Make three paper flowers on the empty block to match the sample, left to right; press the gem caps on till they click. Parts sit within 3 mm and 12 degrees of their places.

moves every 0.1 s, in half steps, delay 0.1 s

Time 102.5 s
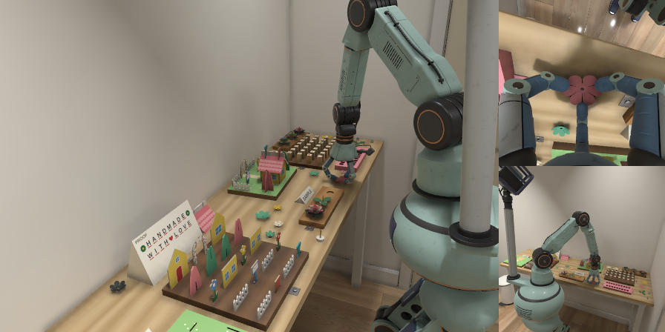C523 R579655562500600500432500427039t500473632i524514632m476514632e584512529

R491474489500504500500
R483470476500506500500
R470466457500508500500
R459466445498510500500
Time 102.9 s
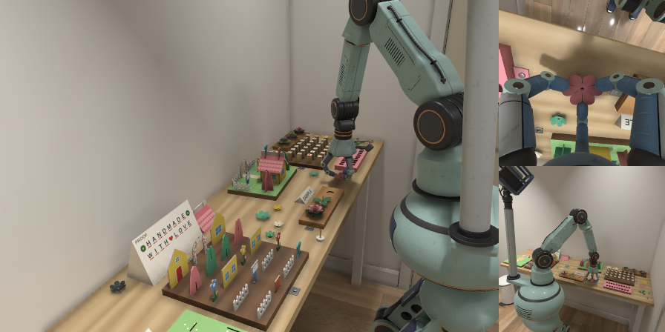C523 R576650558500600500430500429039t500473633i524514632m476514632e584508525

R451466434498512500500
R446468428500512500500
R444470425500512500500
R444474425498512500500
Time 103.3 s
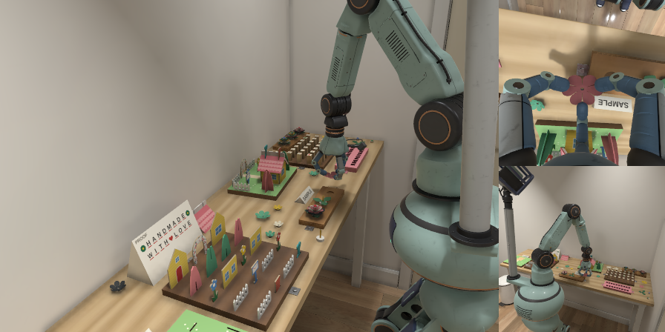C523 R565642543500600501424501435039t500473633i524514632m476514632e580500513

R444480423498512500500
R444486425498512500500
R451492432498512500500
R459498445498510502500
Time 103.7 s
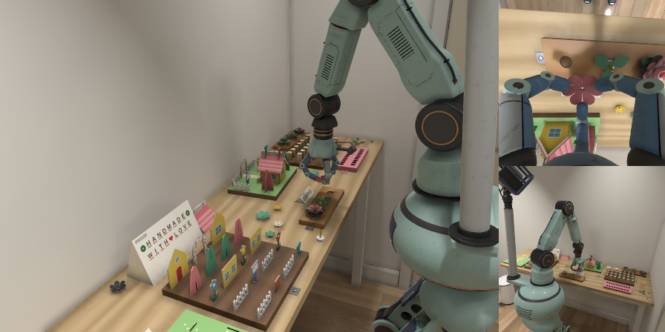C523 R553638527501600500418501442039t500473633i524514632m476514632e575496501

R471502459498506502500
R481502474498504500500
R490502487
hold
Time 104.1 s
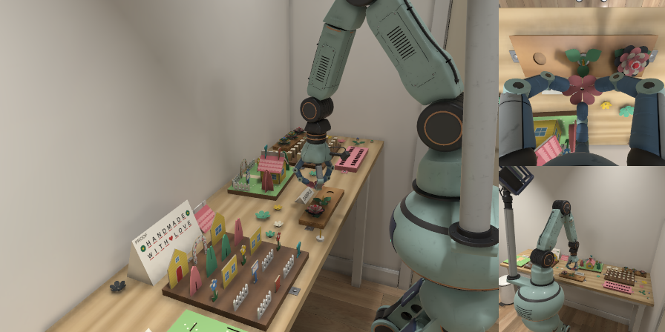C523 R547638519500600500416500446039t500473633i524514632m476514632e571495496

hold
hold
R510502497
R521506491
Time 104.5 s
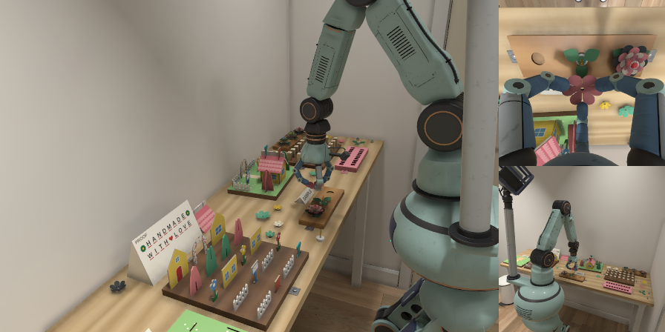C523 R547639519500600500416500446039t500473633i524514632m476514632e571496496

R526510486
R526514486
R519516491
R510518497
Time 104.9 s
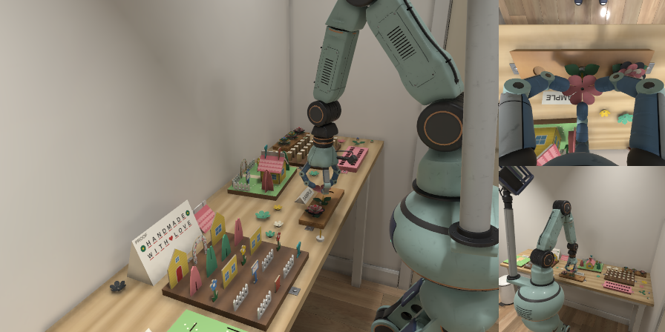C523 R553641516500600500416500446039t500473633i524514632m476514632e572496497

R502516500
R500514500
R500512498
R500512500
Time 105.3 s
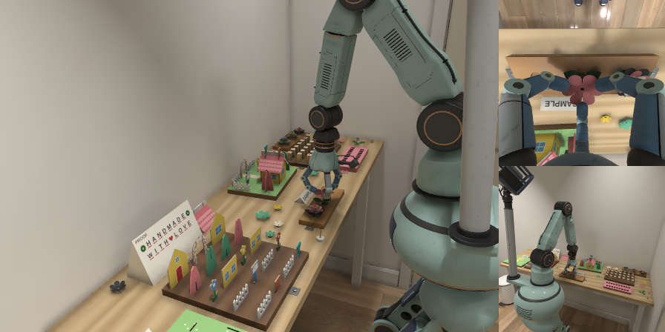C523 R553644516500600499416500446039t500473633i524514632m476514632e570498499

R500514500
R500516500
R500516500
R500514500
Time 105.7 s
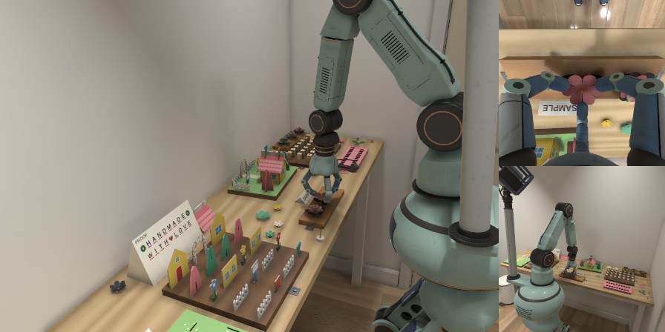C523 R553648516500600499416500446039t500473633i524514632m476514632e567500501

Rt500501499i499499499m501499499
Rt500498500i501501500m498500500
Rt500496500i503501500m497501500
Rm497501501
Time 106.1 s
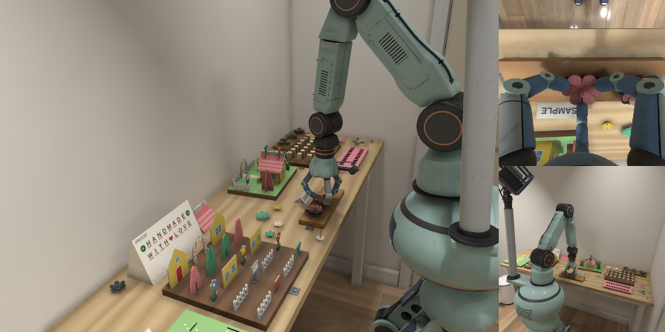C523 R553649516500600500416500446041t500472632i524514632m476514632e566501502

hold
hold
hold
R500488500
R498474502500502500500m501500499
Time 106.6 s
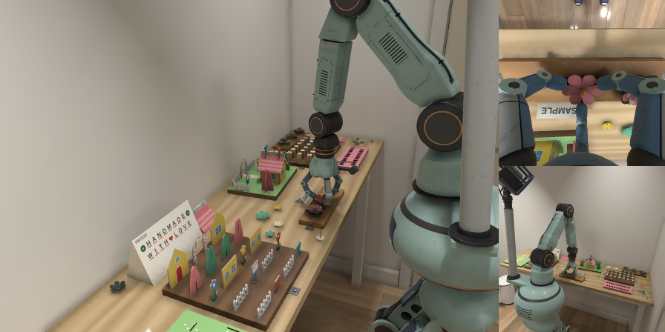C523 R553649516500600499416500446046t500469633i527515632m473515633e566501502

R495458507502506500500t500501500i497499499m504498498
R486444514500508500500t500499501i500500501m501500500
R473430526500514500500t500501500i497499499m502499499
R461424539500518500500t500501499
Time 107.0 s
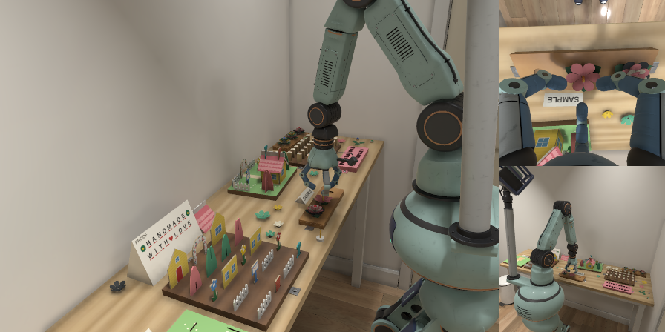C523 R552640517500600500414500449043t500469633i526515632m476514632e572495497

R450422549500520500500t500499500i500500501m499500500
R444426554500522500500t500501500i498499500m501499500
R446438553500520500500i502501501m498501501
R452454547500516500500t500501500
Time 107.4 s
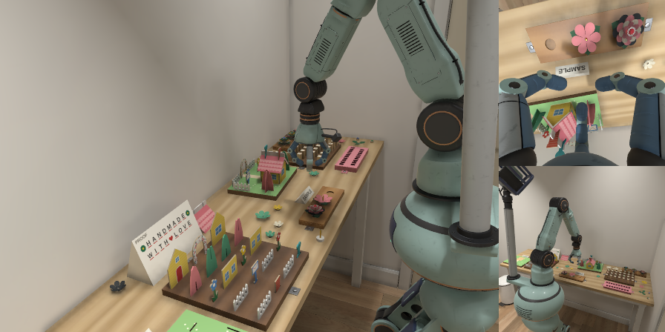C523 R542623528500600500407500463043t500469633i525514632m475514632e578490492

R462472537500512500500
R473488526500508500500i501500500
R485498512
hold
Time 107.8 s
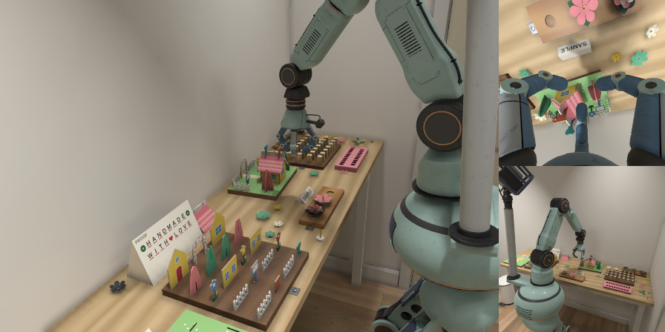C523 R533616536501600500404500472044t500470633i526515633m474515632e577492494

hold
R502500500
hold
B500498500
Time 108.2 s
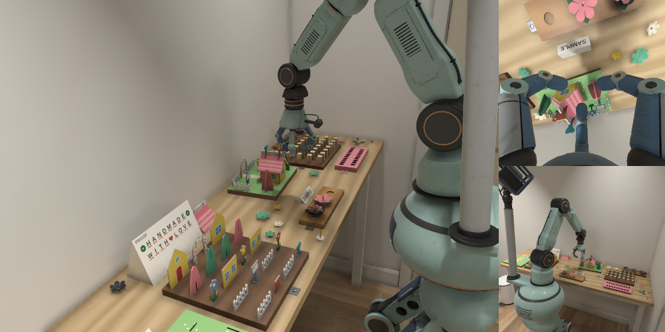C523 R533617536500600500404500472044t500470633i526515633m474515632e577492494

B500494500
B500489500
B500484500
B500480500
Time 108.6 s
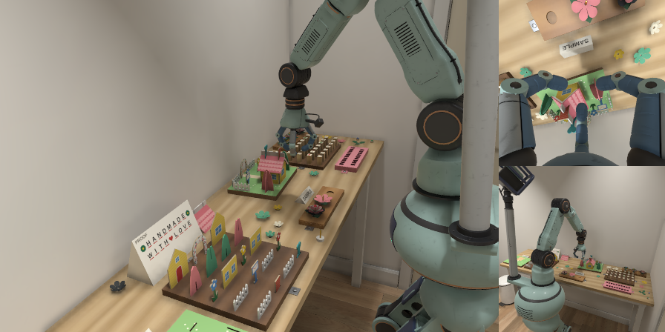C523 R534617538500600500404500472044t500470633i526515633m474515632e578492496

B500476500
B500473500
B500470500
B500468500
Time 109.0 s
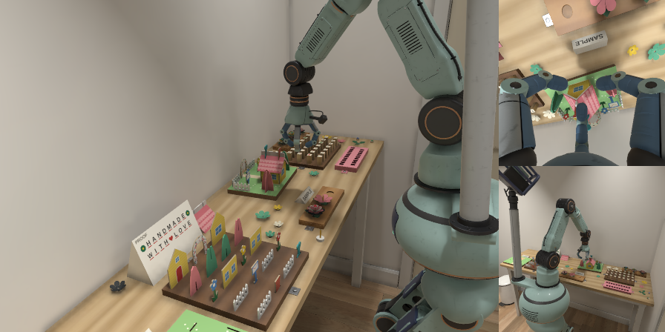C523 R538617547500600500404500472044t500470633i526515633m474515632e582492505

B500466500
B500464500
B500463500
B500463500
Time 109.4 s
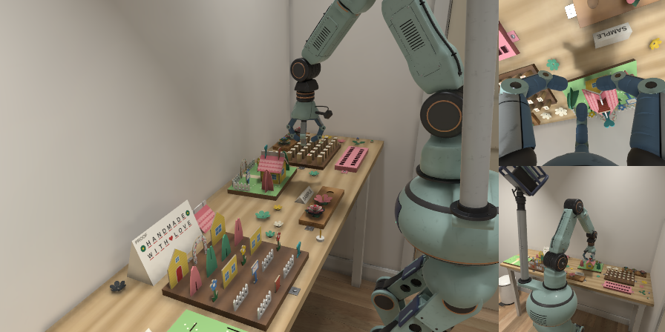C523 R545617560500600500404500472044t500470633i526515633m474515632e589492518

B500463500
B500463500
B501464500
B501467500
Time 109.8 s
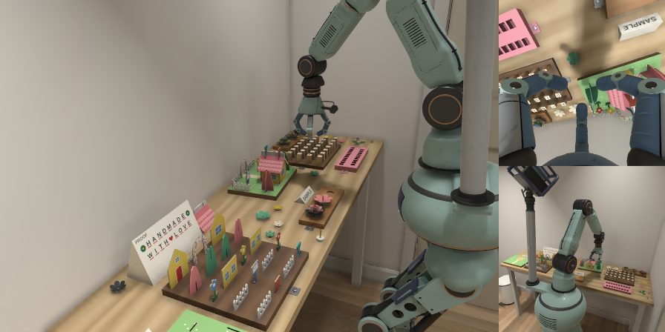C523 R553617575500600500404500472044t500470633i526515633m474515632e597492533

B500469500
B500471500
B500475500
B500479500
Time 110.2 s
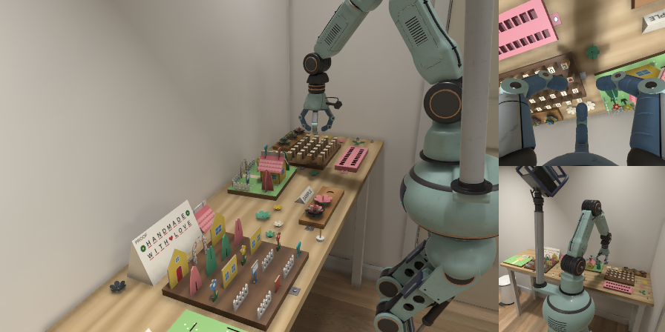C523 R559617588500600500404500472044t500470633i526515633m474515632e603492545

R498500498 B500483500
B500487500
B500491501
B500495501
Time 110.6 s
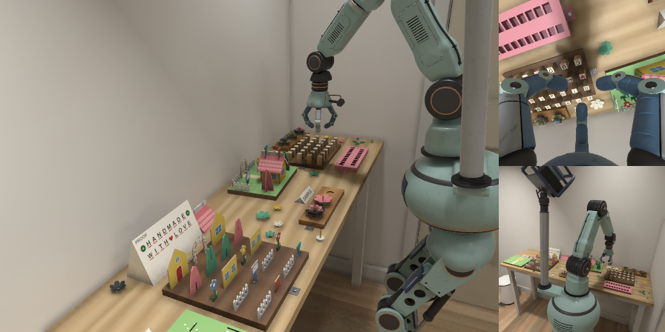C523 R563617595500600500404500472044t500470633i526515633m474515632e606492552

hold
hold
hold
hold
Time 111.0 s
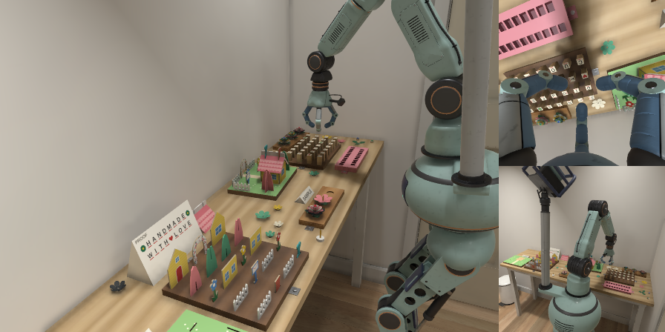C523 R563617596500600500404500472044t500470633i526515633m474515632e607492553

R498500502
R491500509500502500500
R479502521498504500500
R463508539498506500500
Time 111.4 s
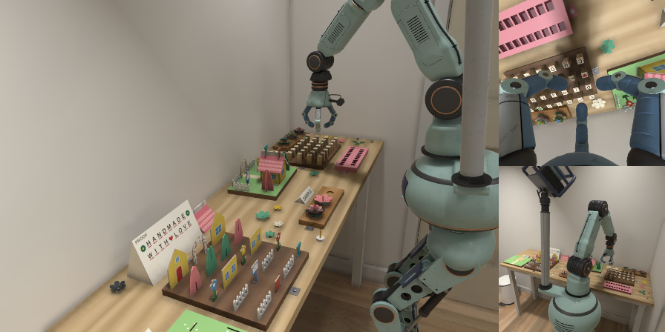C523 R562617596500600500404500473044t500470633i526515633m474515632e606492554

R450516553498510502500
R439526562496512502500
R432536569496514502500
R433546571496514502500
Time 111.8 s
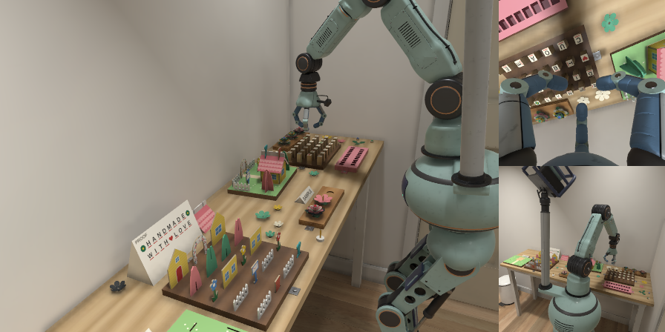C523 R552620607499600498402499479044t500470633i526515633m474515632e599500562

R434552569496514502500
R436558565496516502500
R439564562497514504500
R448562553499512504500
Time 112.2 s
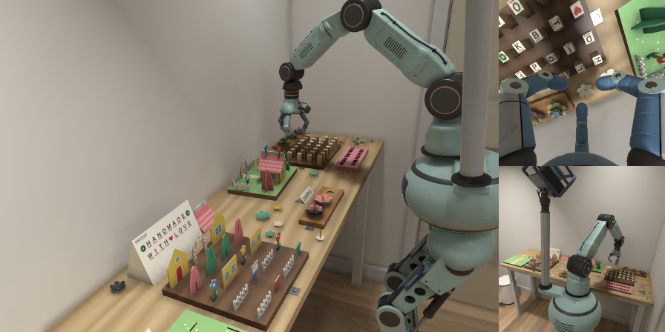C523 R536633624498600494400498492044t500470633i526515633m474515632e586524578

R457556544498512502500
R470542532498508502500
R482530520500506502500
R491514509
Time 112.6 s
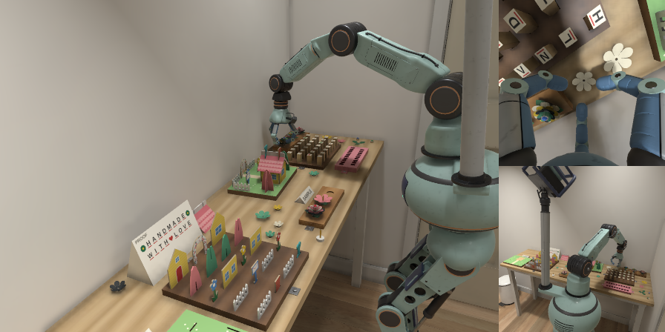C523 R528643632497600492400497499044t500470633i526515633m474515632e582536583

hold
hold
hold
R496510501
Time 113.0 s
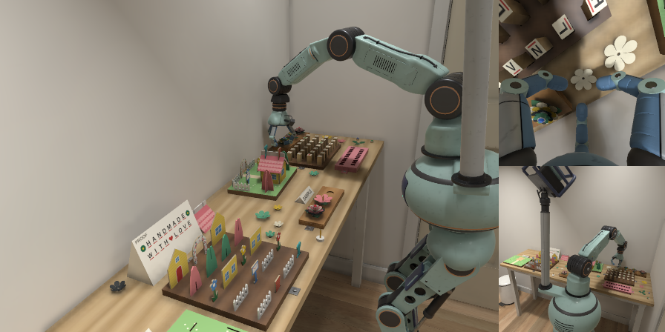C523 R527645633496600492400496500044t500470633i526515633m474515632e582539584

R492520501
R490530501
R492538501
R496536501
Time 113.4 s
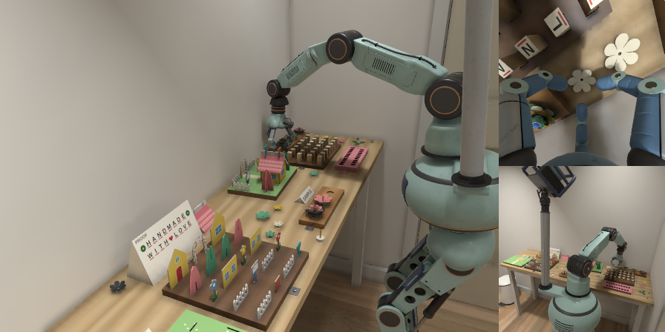C523 R526649633496600492400496500044t500470633i526515633m474515632e580542584

R498526500
R500518500
R500514500t500507500i495497500m505497500
R500508500t500512500i490494500m510494500
